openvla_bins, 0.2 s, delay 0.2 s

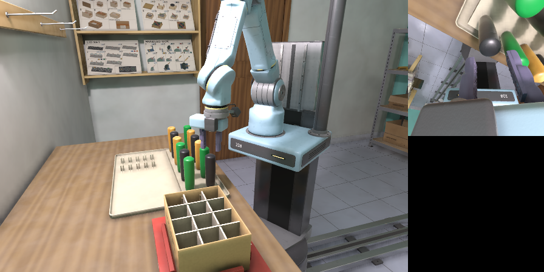R 36 30 730, 2 94 33, -88 -15 46, 37. Camera 427, -2 -94 -33

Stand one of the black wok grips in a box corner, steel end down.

128 134 130 128 128 128 145
